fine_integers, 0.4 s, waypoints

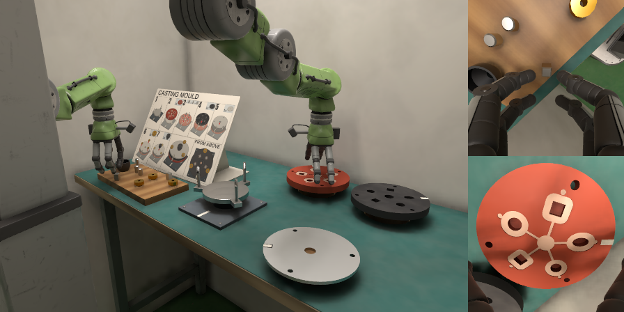R 610 -251 56, 0 0 -100, 89 45 0, 126, tips 18 -101 127, 18 102 129, -18 102 129, -18 -102 129. L 329 316 65, 0 0 -100, -88 -48 0, 26, tips 18 21 147, 18 -21 147, -18 -21 147, -18 21 147. Base. Camera -304 -528 406, 81 50 -30, 52 -85 -2
60993,-25144,5639,16421,26740,-17,12610,1842,-10094,12710,1842,10221,12869,-1842,10221,12869,-1842,-10222,12869,32933,31622,6517,26960,-16051,-40,2568,1842,2068,14698,1842,-2100,14675,-1842,-2100,14675,-1842,2098,14674,0,0,0

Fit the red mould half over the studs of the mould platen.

60874,-25160,5047,16257,26834,-17,12610,1842,-10220,12633,1842,10203,12834,-1842,10203,12834,-1842,-10204,12833,32988,31680,6555,26962,-16048,-42,2559,1842,2079,14604,1842,-2104,14696,-1842,-2104,14696,-1842,2104,14696,-48,-62,-2
